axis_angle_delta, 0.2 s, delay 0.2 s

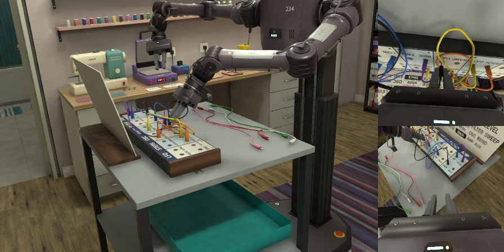R 450 -428 207, 32 45 -83, 70 -70 -11, 22. L 640 -87 83, 66 -12 -74, 17 99 -2, 10. Base. Camera 1323 942 491, -56 -76 -33, -79 61 -6

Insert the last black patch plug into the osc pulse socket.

right position: -0.1 0.0 0.0
left position: -0.1 0.1 -1.3; rotation: -0.45 -0.23 -0.87 0.1; gripper: 0.0
base: 0.0 0.0 0.0
